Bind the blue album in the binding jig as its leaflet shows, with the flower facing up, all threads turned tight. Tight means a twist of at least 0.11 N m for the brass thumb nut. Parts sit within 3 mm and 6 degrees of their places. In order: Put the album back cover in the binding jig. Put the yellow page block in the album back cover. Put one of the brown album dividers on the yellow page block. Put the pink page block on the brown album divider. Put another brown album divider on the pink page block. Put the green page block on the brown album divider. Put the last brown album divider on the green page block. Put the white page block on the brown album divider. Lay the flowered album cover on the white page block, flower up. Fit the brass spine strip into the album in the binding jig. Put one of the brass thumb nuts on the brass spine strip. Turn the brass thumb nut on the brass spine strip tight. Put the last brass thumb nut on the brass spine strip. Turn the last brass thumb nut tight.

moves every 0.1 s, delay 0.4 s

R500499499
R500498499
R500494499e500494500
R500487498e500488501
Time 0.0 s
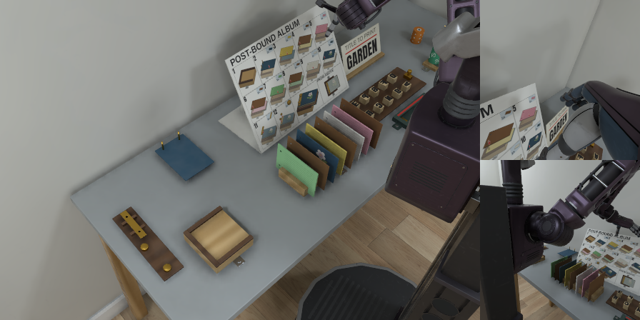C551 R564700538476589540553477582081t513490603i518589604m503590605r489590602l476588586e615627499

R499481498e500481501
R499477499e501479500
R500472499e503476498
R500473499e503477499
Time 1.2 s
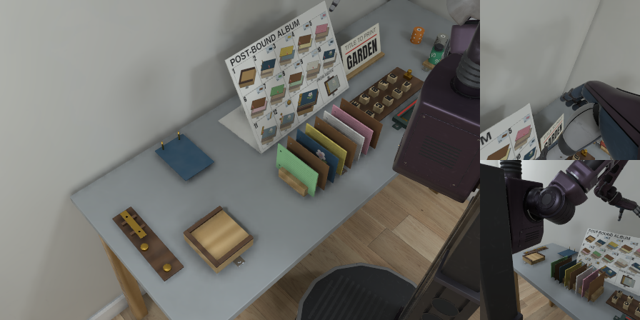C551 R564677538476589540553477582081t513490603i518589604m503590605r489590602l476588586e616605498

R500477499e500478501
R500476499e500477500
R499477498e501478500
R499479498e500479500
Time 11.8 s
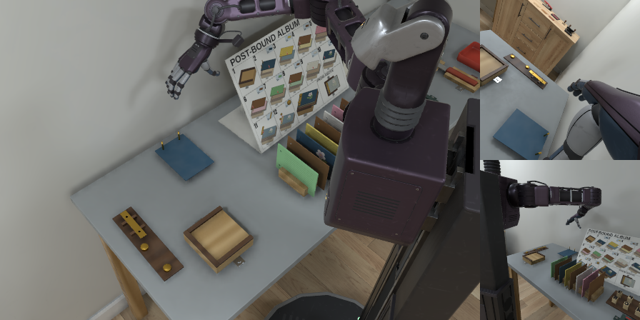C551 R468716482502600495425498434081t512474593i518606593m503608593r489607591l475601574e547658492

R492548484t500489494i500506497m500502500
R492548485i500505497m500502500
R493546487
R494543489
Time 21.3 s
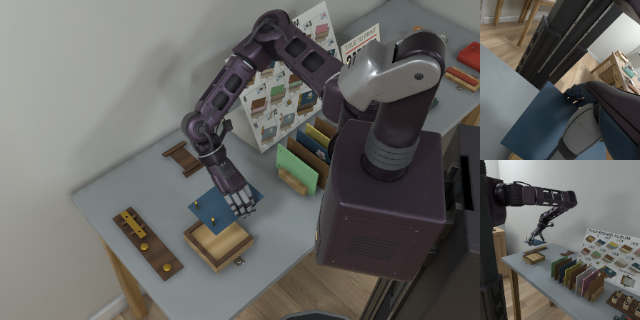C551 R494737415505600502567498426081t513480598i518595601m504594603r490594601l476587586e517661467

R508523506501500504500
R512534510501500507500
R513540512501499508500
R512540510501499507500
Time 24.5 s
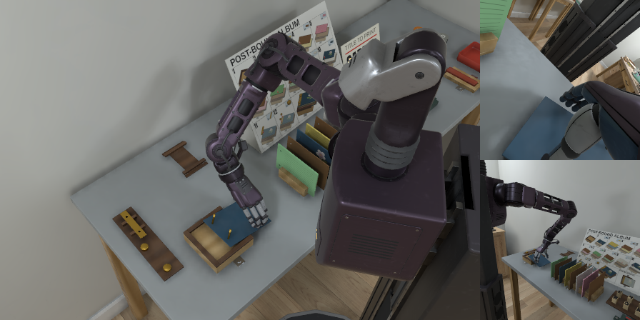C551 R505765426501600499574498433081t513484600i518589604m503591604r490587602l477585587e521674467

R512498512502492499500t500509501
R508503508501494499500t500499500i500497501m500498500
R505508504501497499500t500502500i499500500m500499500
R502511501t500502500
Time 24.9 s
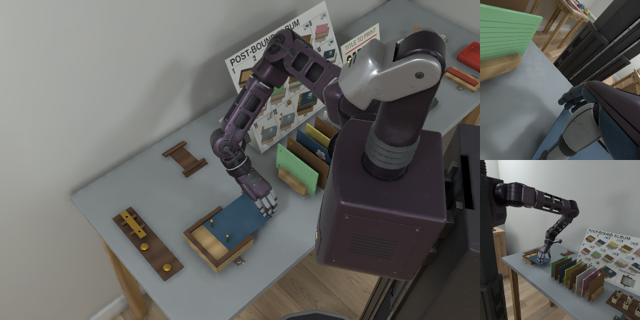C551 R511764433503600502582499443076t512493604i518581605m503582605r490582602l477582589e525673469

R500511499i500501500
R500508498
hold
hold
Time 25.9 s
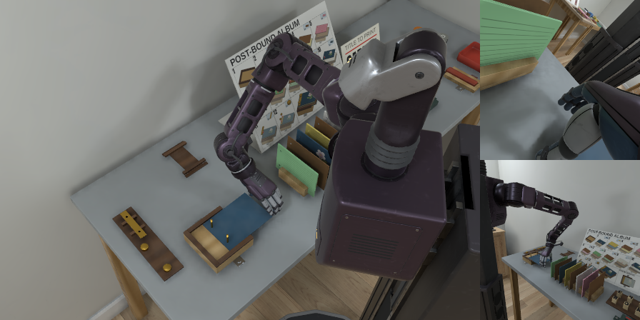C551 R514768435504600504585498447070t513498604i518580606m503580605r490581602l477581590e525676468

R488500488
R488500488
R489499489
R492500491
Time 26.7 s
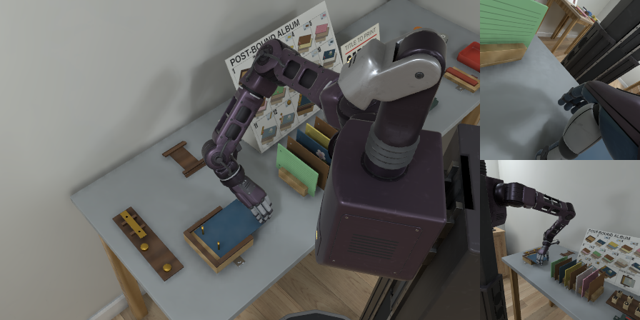C551 R506768428504600504585498447070t513498604i518580606m503580605r490581602l477581590e518678464

hold
hold
R503497501
R506494504
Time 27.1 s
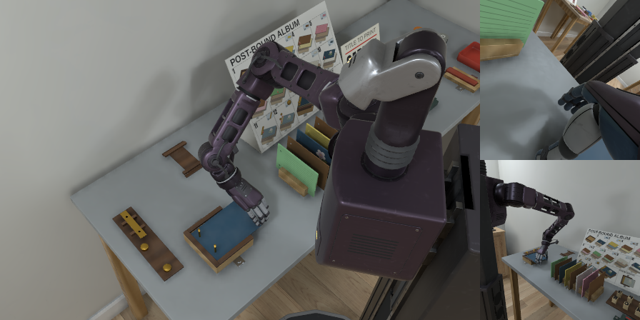C551 R504768427504600504585498447069t514499604i518580606m503580605r490581602l477581590e516678463

R507487505
R505479504
R502471501
R499465498
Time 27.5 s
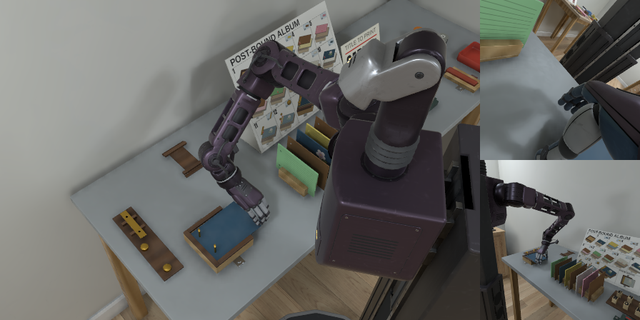C551 R505767428504600504585498447069t513498604i518580606m503580605r490581602l477581590e518677464

R497461496e506478507
R496459495
R497464495
R497474496
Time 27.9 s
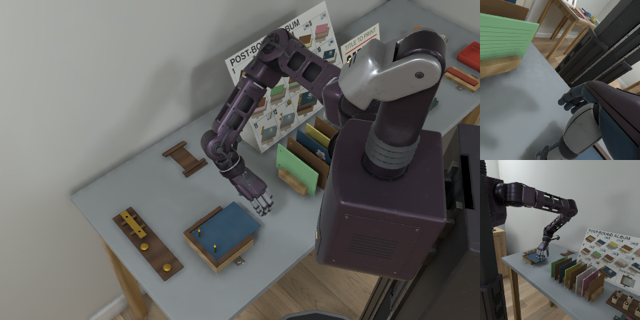C551 R506756429504600504585499447069t513498604i518580606m503580605r490581602l477581590e522671468

R498485498
hold
hold
hold
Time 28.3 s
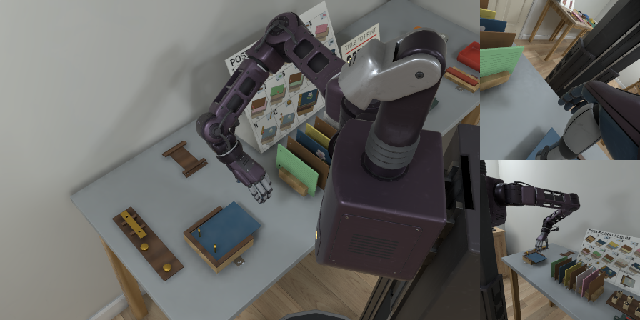C551 R505742427504600504585499447069t513498604i518580606m503580605r490581602l477581590e524663470

B500501497
B499503490
R501500498 B498506479
B497509467
B497511455
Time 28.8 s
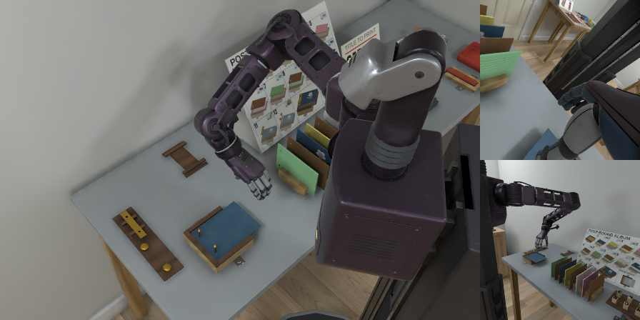C551 R505740427504600504585498447069t513498604i518580606m503580605r490581602l477581590e525663470

B496514446
B495517438
B494519430
B495520424
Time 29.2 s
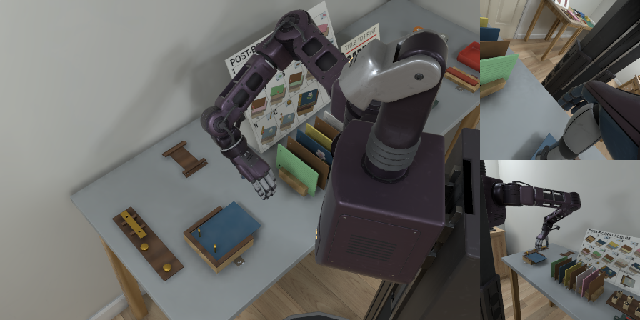C551 R510740428505600503581498441069t513498604i518580606m503580605r490581602l477581590e535663470

B495521421
B494521419
B494521420
B494521421
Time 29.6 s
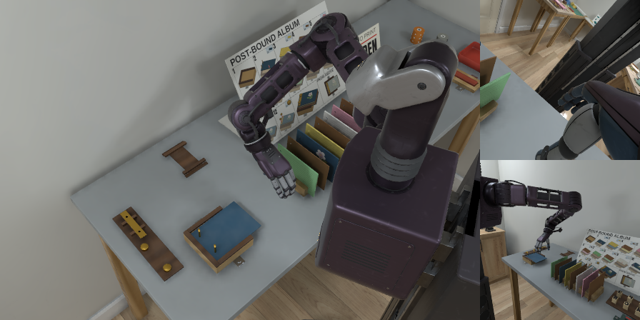C551 R525740429505600502568498427069t513498604i518580606m503580605r490581602l477581590e558663465

B495520425
B495519429
B495517435
B496515445
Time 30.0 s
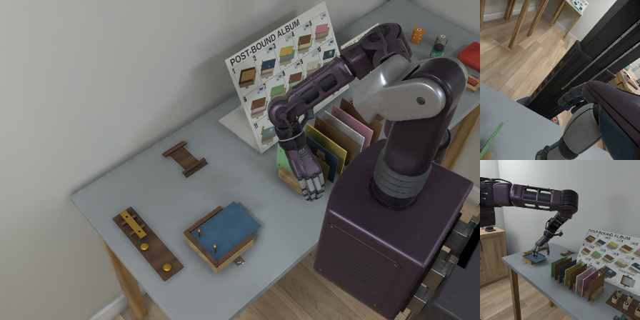C551 R544740427505600501549498413069t513498604i518580606m503580605r490581602l477581590e584663453

B497513453
B497510464
B498506476
B499503488
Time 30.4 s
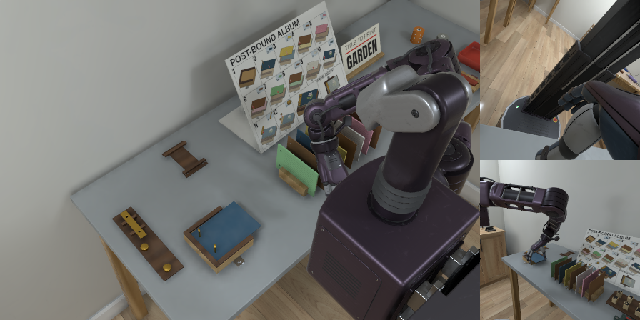C551 R558740421506600500531498405069t513498604i518580606m503580605r490581602l477581590e603663440

hold
hold
hold
hold
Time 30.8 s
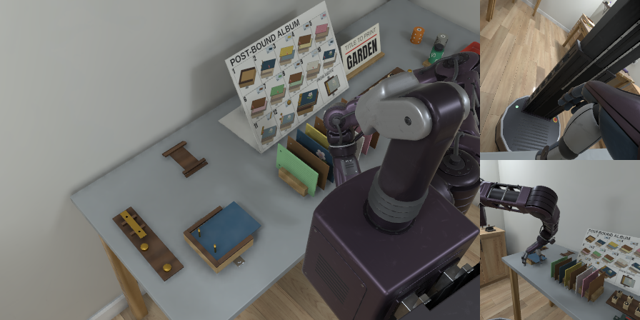C551 R565740417505600500522498402069t513498604i518580606m503580605r490581602l477581590e609663433

hold
Ri500501500
Rt500497500i500503500m500502500r500501500
Rt500494500i500505500m500505500r500503500l500502499
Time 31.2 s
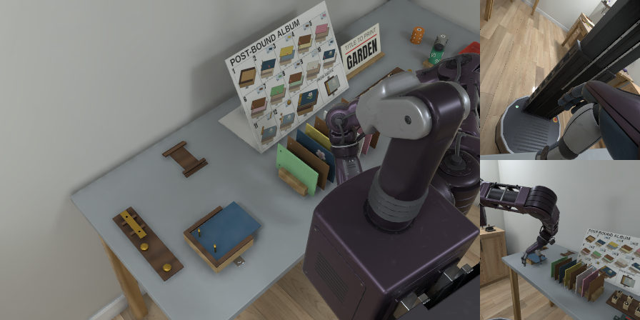C551 R565740417506600499522498402069t513498604i518580606m503580605r490581602l477581590e609663433

Rt500493499i500505499m500508500r500506500l500504498
Rt500494499i500504499m500507500r500507500l500505497
Ri500503499r500506500l500505497
Rl500505497
hold
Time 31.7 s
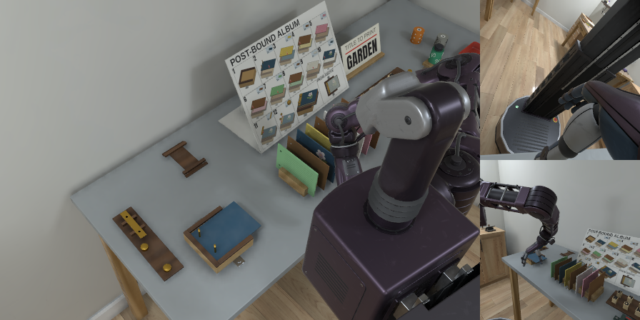C551 R565740417506600500522498402080t513493604i518586605m503585606r490584602l477581589e609663433

Rt500501500i500499500m500499499r500499500l499502499
R500494499t500511501i500488501m500489500r500488500l499489504
R500486499t500515501i500487501m500488500e502488500
R499478499t500515501i500488500m500487500r500489500l500488503e503482500
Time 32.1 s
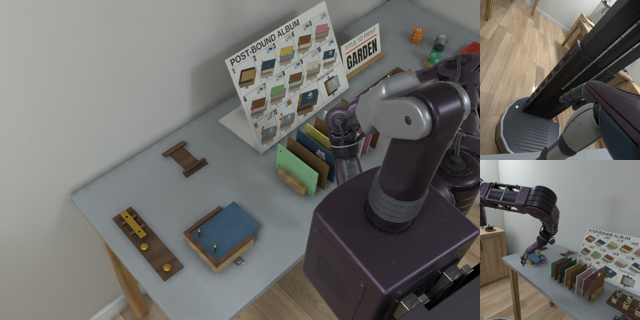C551 R565740417506600500522498402081t512490603i518588604m503589605r490590602l477585588e609663433

R499473499t500512500i500490500m500488500r500489500l500489500e505483499
R499473499t500513500i500489500m500488500r500488500
R500478499t500513500i500489500m500488500r500489500
R500486499t500511500i500488500m500488500r500488500l499494499e501488499
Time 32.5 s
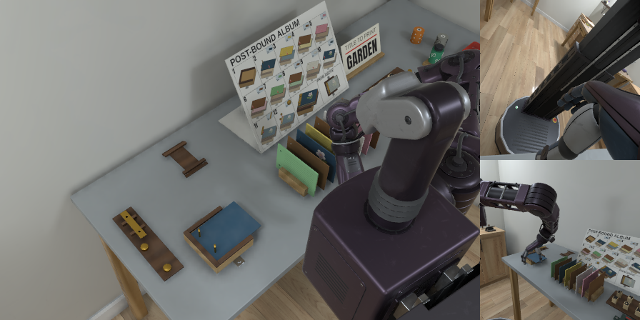C551 R565735417505600500522499402061t513503605i518575606m503577605r490578602l477571593e610659433

R499494499t500510500i500487500m500488500r500488500l500494500e500492500
Rt500502500i500498500m500497500e500498500
Rt500505499i500496499m500498499r500493500l500495500
Rt500504500i500497500m500496500
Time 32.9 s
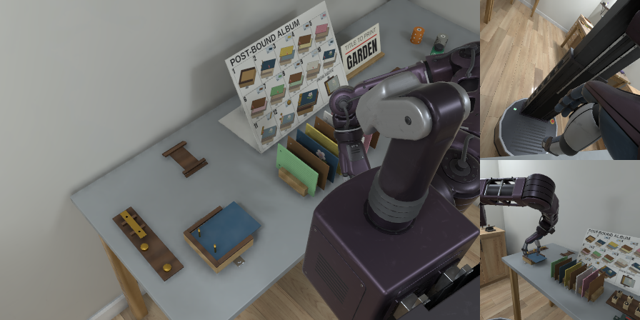C551 R565726417505600500522499402032t513517605i518562606m503563605r490565602l477563592e612654432

hold
R498500498500501500500t500501500i500499500m500498500
R495500496499502501500t500505499i500496499m500499500
R491501494497503503500t500501500i500499500m500499500
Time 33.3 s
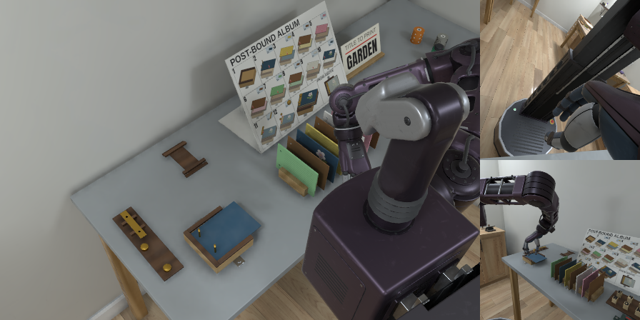C551 R565726417506600500522498402020t513523604i518555605m503557605r490554602l477556592e612653432

R488502492495504504500
R485502490494506505500e502512500
R482501488493508505500
R480500487492510506500
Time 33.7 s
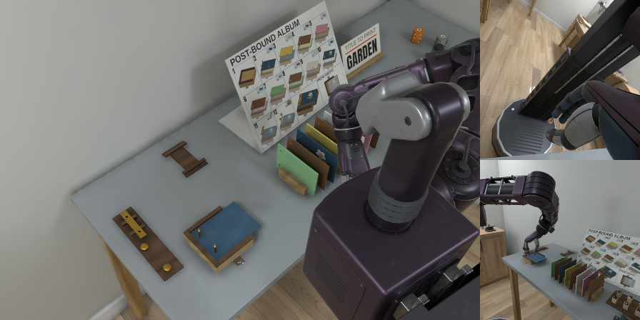C551 R563726416504600498519497402013t513527604i518551605m503554605r490553602l477555592e611654433

R476499486491512507500e504520497
R474498486489514508500e507526495
R474497486488516508500e507524494
R472495488487518508500e506522494
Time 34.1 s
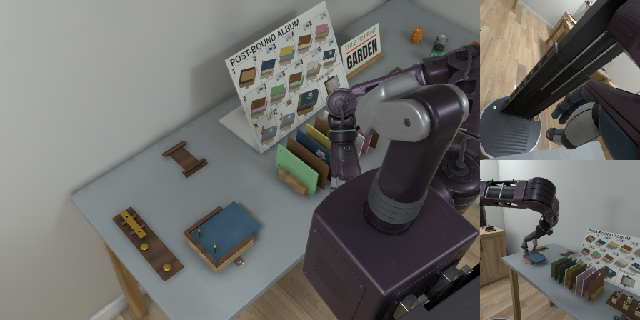C551 R556727411496599488509488401014t513526605i518552606m503553605r490553602l477555592e611658433

R472493491485520508500e508524492
R472491494484522508500e509525490
R473490498483523508500e510525488
R474489501482524507500e510525487
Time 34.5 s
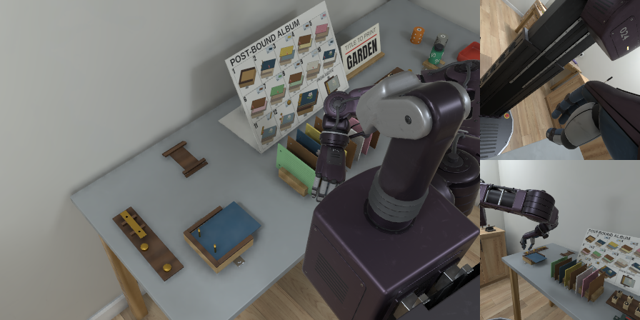C551 R544725406481595474490472405014t513526605i518552606m503553605r490553602l477555592e613668431

R475489503480525506500e510526485
R476491504478525505500e510527483
R477493503476525504500e508530481
R478496502474525503500e508531479
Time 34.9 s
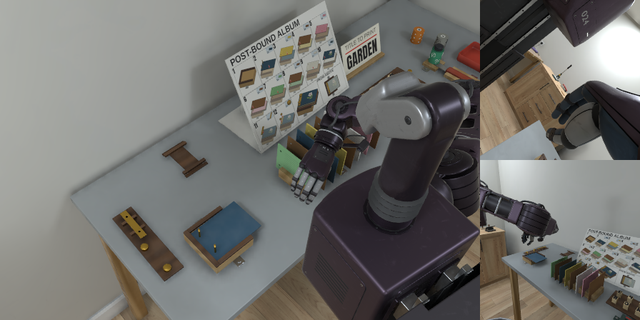C551 R532721404461584462466448422014t513526605i518552606m503553605r490553602l477555592e616678427

R480499501472525503500e507532476
R483503502471525502500e507533472
R488508505470525500500e509532467
R493512509469525498500e510530463
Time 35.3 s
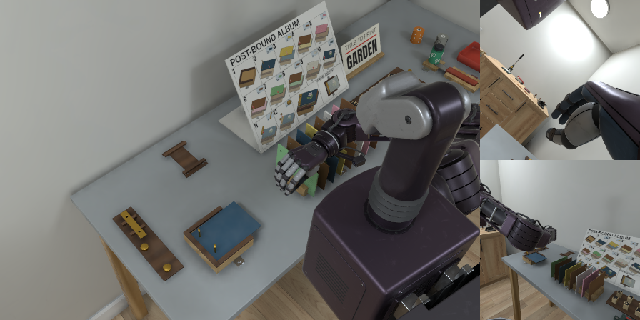C551 R522717406442567453448425459014t513526605i518552606m503553605r490553602l477555592e619690420

R497515512469526497500e511528460
R500516516469528497500e510527455
R503515523469532497500e508527449
R508510532470535497500e504526445
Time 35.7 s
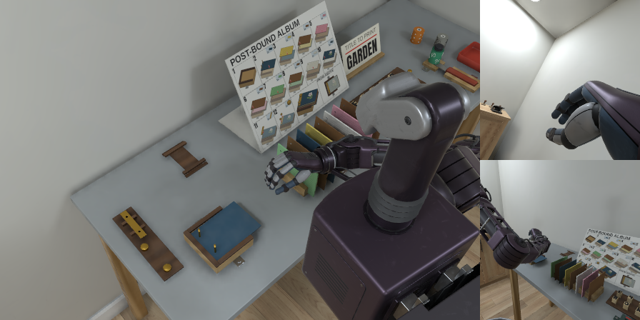C551 R517719409424546453443419513014t513526605i518552606m503553605r490553602l477555592e622702407

R515506540472537499500e499525444
R525502545475539500500e495522444
R537502545478539501500e492518446
R548504541480538501500e490514448
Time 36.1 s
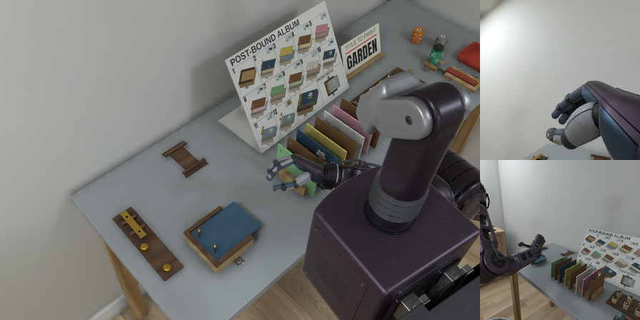C551 R518724419409532473458440568014t513526605i518552606m503553605r490553602l477555592e625713388

R556505535481538502500e489510451
R562508527482536502500e489507454
R563510518485534502500e489504458
R562510510487531501500
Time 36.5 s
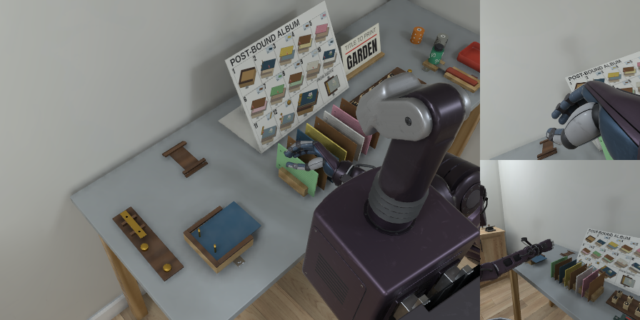C551 R532725439405528514504467594014t513526605i518552606m503553605r490553602l477555592e623720367

R558509503489528501500
R551508499491524501500e491499473
R541506497493519500500
R532504496494515500500
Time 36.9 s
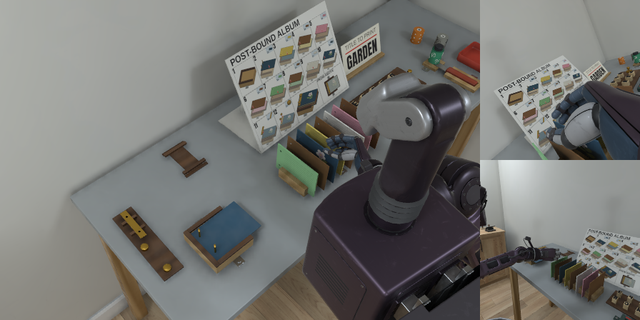C551 R559729448420534549549490587014t513526605i518552606m503553605r490553602l477555592e619721350

R520503497496510500500
R509502498
R502500500500502500500
hold
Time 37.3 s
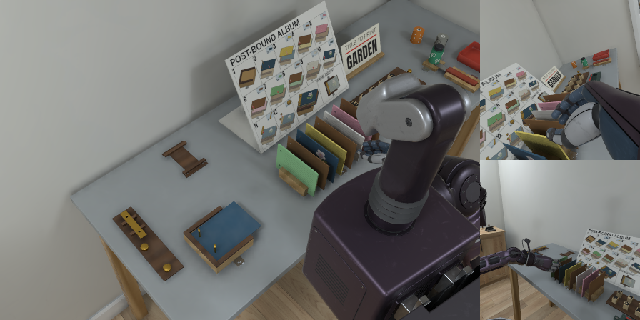C551 R578732447435540565571499570014t513526605i518552606m503553605r490553602l477555592e617720341

hold
hold
hold
hold
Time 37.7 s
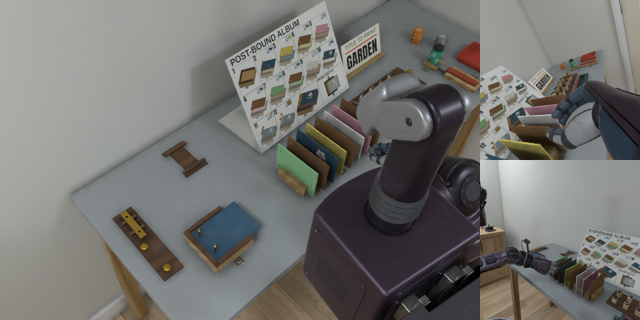C551 R581733447439540568574501567014t513526605i518552606m503553605r490553602l477555592e616721339

R498500501
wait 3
R494509505500500499500
R489519510
R485526515
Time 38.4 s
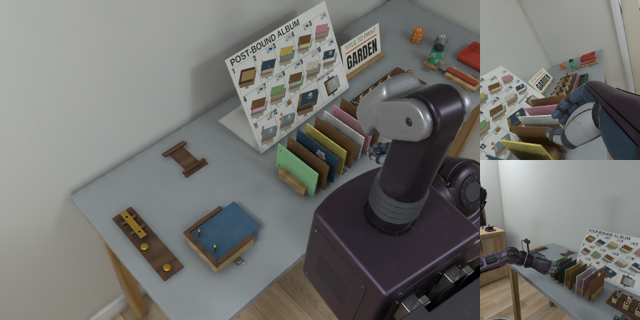C551 R581733447438540568574500567014t513526605i518552606m503553605r490553602l477555592e615721339

R484529516e480513514
R486526515
R489520511
R493511506
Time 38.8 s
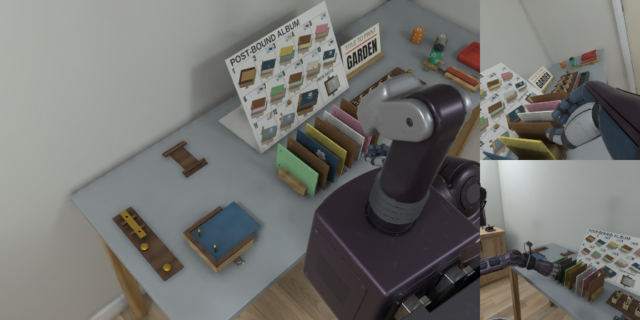C551 R578739451439541568574500567014t513526605i518552606m503553605r490553602l477555592e610725342

hold
hold
hold
hold
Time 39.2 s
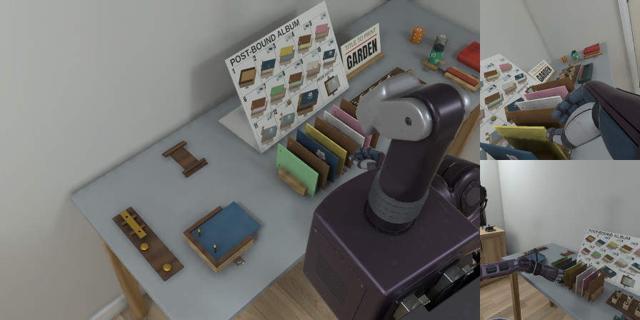C551 R573748456439541568574500567014t513526605i518552606m503553605r490553602l477555592e603728346

hold
R500500500
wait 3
R494501504
R489503509
R487506512
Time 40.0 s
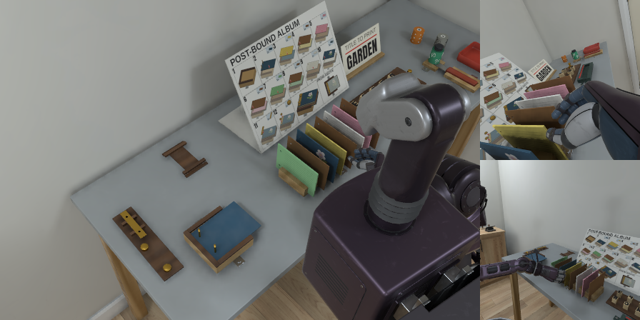C551 R573748456439541568574500567014t513526605i518552606m503553605r490553602l477555592e604728346

R488506512
R488506511
R489506510
R493504506
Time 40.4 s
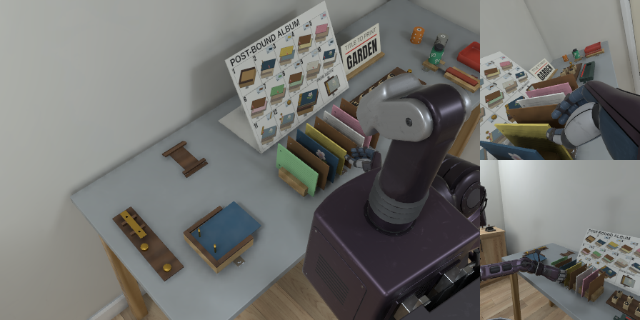C551 R570749459439541568574500567014t513526605i518552606m503553605r490553602l477555592e600730349

hold
R499500500
Rt500505500i500494500m500495500r500494500l500494500
hold
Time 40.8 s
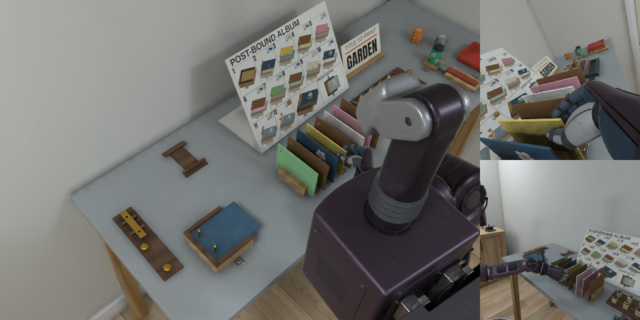C551 R567751463439541568574500567014t513526605i518552606m503552605r490553602l477555592e596732353

Rt500505500i500493500m500495500r500494500l500494500
Rt500505500i500493499m500495500r500494500l501494500
Rt500505500m500495500r500494500l500495500
Rt500502499i500497499m500500499r500493500l500494500
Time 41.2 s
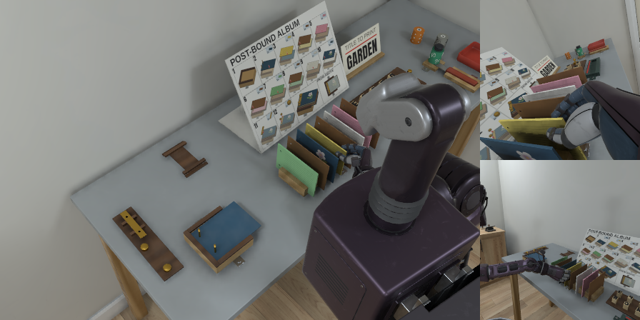C551 R566751463439541568574500567005t513530605i518548606m503548605r490549603l476550592e596732353

Rt501513495i499493497m500498498r500497499
Rt503525488i498488494m500496497r501495498
Rt504531483i498484492m501493496r501494497
Rt504529484
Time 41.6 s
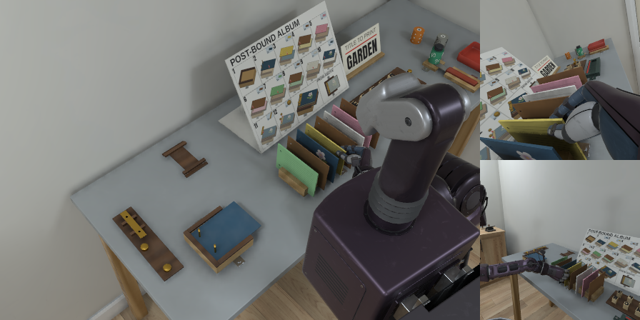C551 R567751463439541568574500567002t513530605i518544606m503545605r489544604l476543592e596732353

Rl500499500
Rt504528485i499483492r502493497
R499500499500500501500
hold
hold
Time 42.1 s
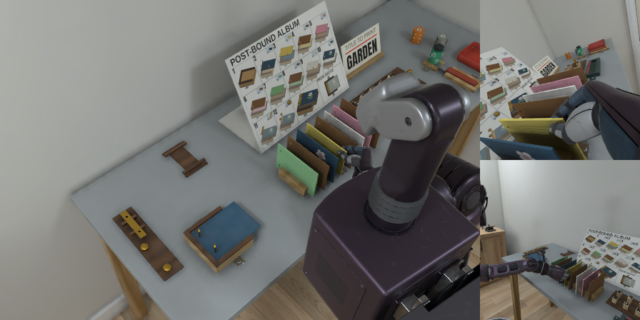C551 R567751463439541568574500567000t513533604i518544605m504544604r489544603l476541592e596732353

hold
hold
hold
R498500499
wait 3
R499489500
R499477500e516496505
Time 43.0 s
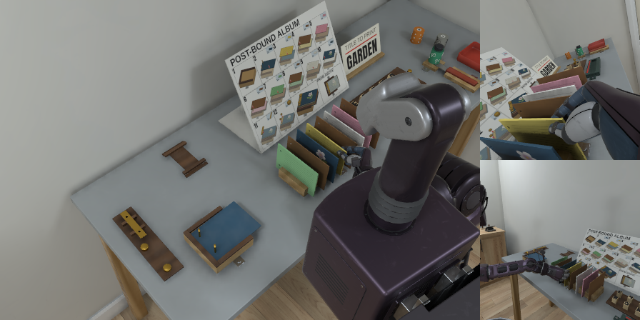C551 R566751463439540568574500567000t513533604i517544605m504545604r490544603l476541592e596732353

R499465500e523494509
R499459499e523494512
R499457499500499500500e521494513
R499458500500498501500e520493515
R501466501501495502500e523491514
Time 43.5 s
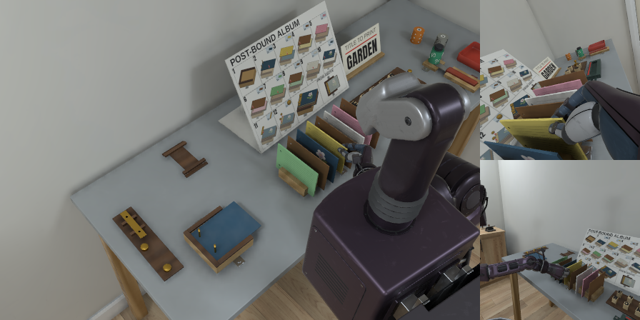C551 R567743463439541568574500567000t513533604i517544606m504544604r490543603l476541592e601730355

R501474501501492504500e529487514
R499479501500488505500e536482516
R495480502499484505500
R490482502497482504500
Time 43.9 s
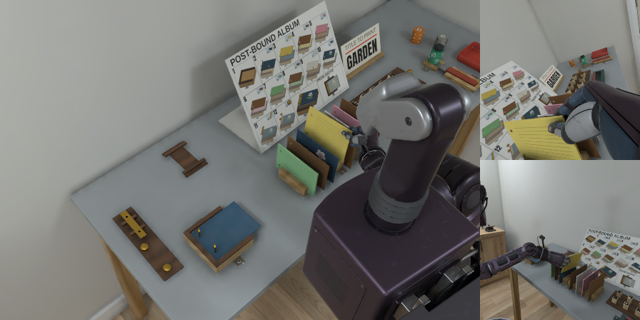C551 R566728463437540566573501569000t514534604i516545606m504543603r490540602l476541592e610727361

R485485502495482503500t502527485i499481491m499495498r500498498
R481489502493482501500
R478493502492482500500
R476495501492483499500
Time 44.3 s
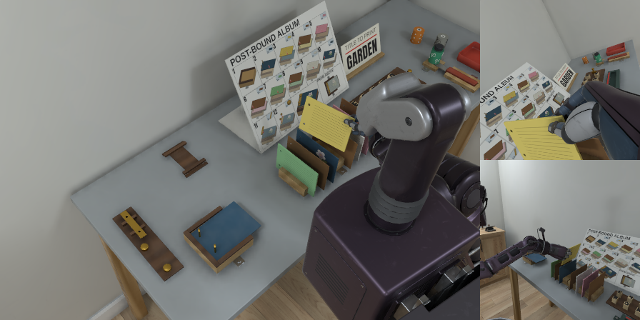C551 R565720463423536553559506581000t514534604i516545606m504543603r490540602l476541592e625718369

R474498501491483498500t501527486i497482491m501496498
R473500500491483498500e509461543
R472502500490483497500e503462543
R473505500489484497500e495469540
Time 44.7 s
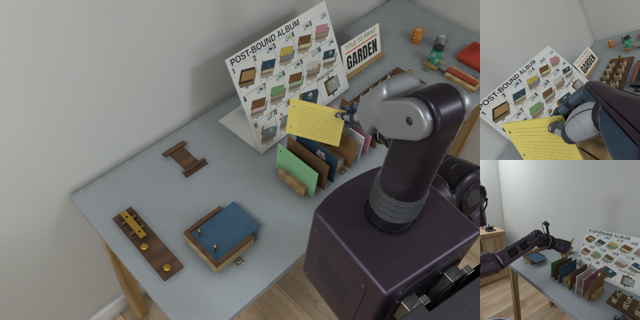C551 R557716463412538528536516592000t514534604i519545606m503544604r490542602l476541592e635705384

R473506500489485496500e488479536
R472507499489486496500e482490530
R471509498489486495500e476502525
R470511496488485495500
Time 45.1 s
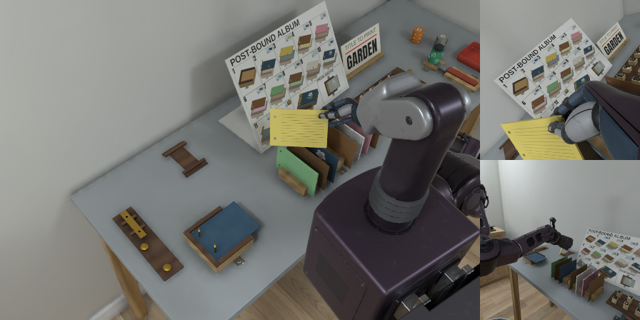C551 R546716462410543501514528595000t514534604i519545606m503544604r490542602l476541592e636692401

R470512495487485495500
R471513494487487495500
R471515492487487495500
R471516491487488494500
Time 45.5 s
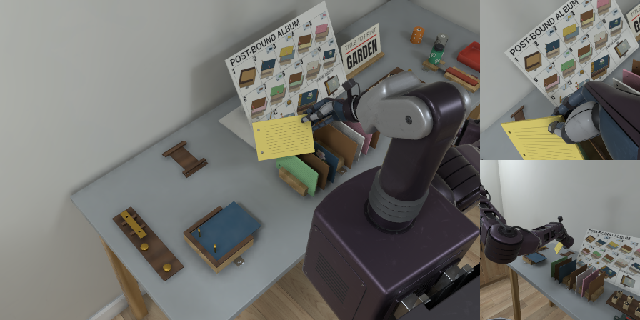C551 R535720461415547475497543590000t514534604i519545606m503544604r490542602l476541592e626692413

R472517491486488494500t500527486m500495498r501497499
R473519490486489494500e462505514
R475520488486490494500e462503512
R476522486486491493500e463500511
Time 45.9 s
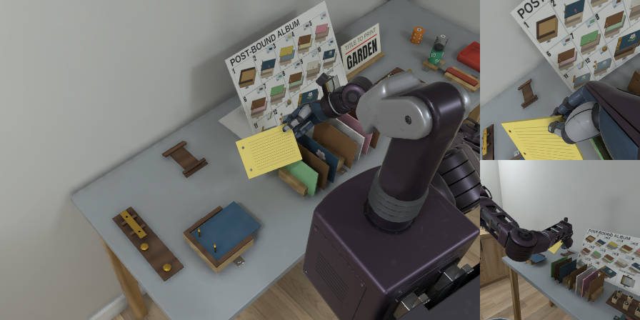C551 R523726458426545450484560578000t514534604i519545606m503544604r490542602l476541592e611697420

R478523484485491493500e463496511
R479525482485492492500e462495510
R482525482485493492500e462495507
R485523483487494493500e465497504
